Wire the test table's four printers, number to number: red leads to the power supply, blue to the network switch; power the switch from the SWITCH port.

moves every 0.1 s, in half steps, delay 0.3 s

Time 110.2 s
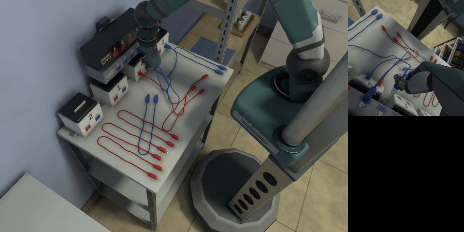C555 R483665425449577538560564451000t549554613i521544620m505540564e557553398

R497500502501500502500
hold
hold
hold
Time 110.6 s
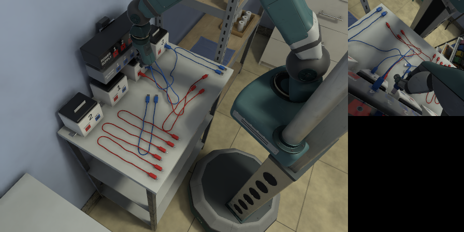C555 R477666429449577537561563453000t549554613i521544620m505540564e554556400

hold
hold
hold
R495498504
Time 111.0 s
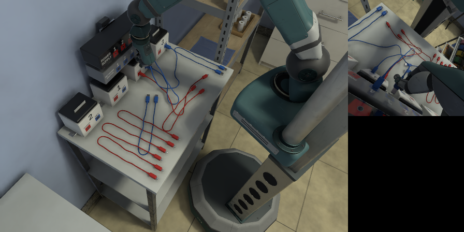C555 R477666429448577537561564453000t549554613i521544620m505540564e554556400

R488498507
R486500508
R489502508
R490500507
R489500508
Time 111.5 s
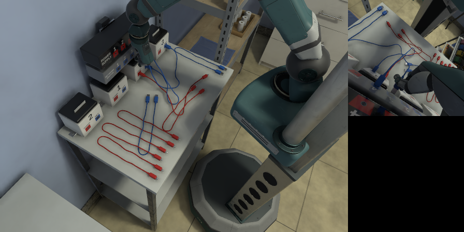C555 R476666429448577537561564453000t549554613i521544620m505540564e553557400

R488500507
R486502508
R487504509
R485504511
